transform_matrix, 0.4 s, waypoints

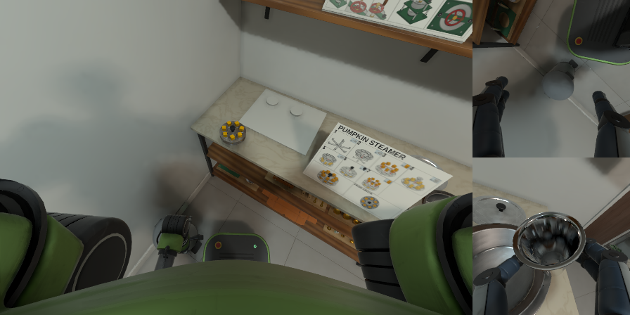R 220 -933 996, 48 -77 -43, -56 -64 52, 56, tips 0 -38 145, 12 36 147, -12 35 146. L 172 230 777, 28 9 -96, -96 -6 -28, 126, tips 0 75 145, 12 -74 147, -12 -74 147. Base. Camera 96 -1 1645, 50 1 -87, 3 -100 0
right matrix: 0.677 -0.559 0.478 0.220 0.010 -0.643 -0.766 -0.933 0.736 0.523 -0.430 0.996; gripper: 0.056; thumb: 0.000 -0.038 0.145; index: 0.012 0.036 0.147; middle: -0.012 0.035 0.146
left matrix: 0.088 -0.957 0.276 0.172 -0.994 -0.065 0.091 0.230 -0.070 -0.282 -0.957 0.777; gripper: 0.126; thumb: 0.000 0.075 0.145; index: 0.012 -0.074 0.147; middle: -0.012 -0.074 0.147
base: 0.000 0.000 0.000

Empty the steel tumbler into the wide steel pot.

right matrix: 0.399 -0.657 0.640 0.215 -0.307 -0.753 -0.581 -0.938 0.864 0.036 -0.502 0.997; gripper: 0.041; thumb: 0.000 -0.017 0.140; index: 0.012 0.018 0.143; middle: -0.012 0.016 0.142
left matrix: 0.088 -0.957 0.275 0.172 -0.994 -0.065 0.091 0.230 -0.070 -0.281 -0.957 0.777
